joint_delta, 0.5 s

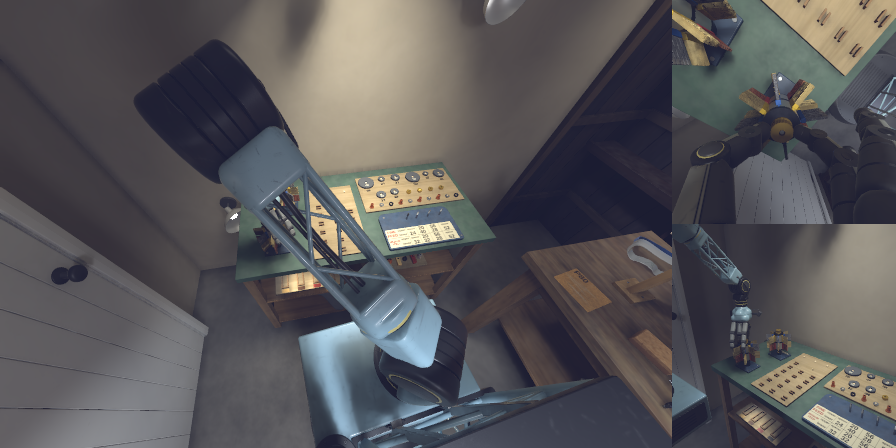R joints -48 40 -31 104 26 46 156, 641 275 177, -4 -3 -100, -88 -46 5, 28, tips 0 -29 176, 30 99 175, 0 22 178, -30 95 176. Torso joints 559. Camera 13 184 904, 60 -16 -79, -26 -96 0

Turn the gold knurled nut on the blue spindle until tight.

R578470618509367454069522t500490500i500516490m500511500r500522488
